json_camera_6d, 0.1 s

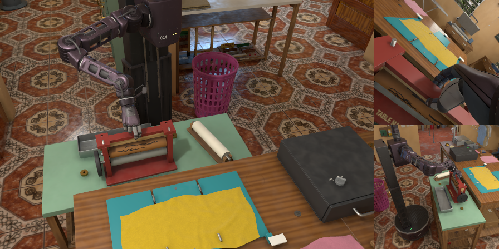R -201 33 1286, -2 75 66, 32 63 -71, 26, tips 13 20 104, 20 59 105, 6 59 105, -8 34 51, -18 33 45. Base. Camera 1080, 2 -75 -66
{"arm": {"position": [-0.201, 0.033, 1.286], "rotation": [0.948, -0.198, 0.248, 0.317, 0.634, -0.706], "gripper": 0.026, "thumb": [0.013, 0.020, 0.104], "index": [0.020, 0.059, 0.105], "middle": [0.006, 0.059, 0.105], "ring": [-0.008, 0.034, 0.051], "little": [-0.018, 0.033, 0.045]}, "base": [0.000, 0.000, 0.000]}

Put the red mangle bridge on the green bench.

{"arm": {"position": [-0.200, 0.032, 1.284], "rotation": [0.948, -0.198, 0.249, 0.318, 0.633, -0.706], "gripper": 0.012, "thumb": [0.016, 0.048, 0.094], "index": [0.019, 0.045, 0.101], "middle": [0.004, 0.045, 0.100], "ring": [-0.008, 0.034, 0.049], "little": [-0.017, 0.033, 0.045]}, "base": [0.000, 0.000, 0.000]}
